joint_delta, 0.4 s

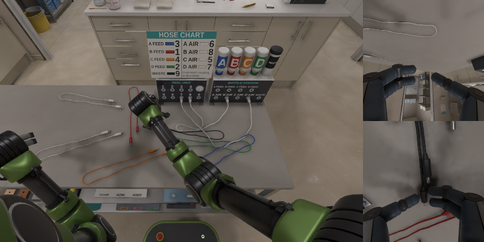R joints -39 32 75 -31 -82 -121, 597 139 860, 3 9 -100, -94 34 0, 16, tips 0 -16 127, 12 17 129, -12 17 129. L joints 46 3 135 -26 -83 -106, 412 583 1009, 62 32 -72, -41 91 5, 27, tips 0 22 129, 12 -21 131, -12 -21 131. Torso joints 570. Base. Head 0 54. Camera 106 2 1566, 58 0 -81, 0 -100 0

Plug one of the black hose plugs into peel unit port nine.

R500496488499514509506t500496503i500501501m500502501 L500500500500500500501t500500500i500499500m500499500 B500500500 E501500
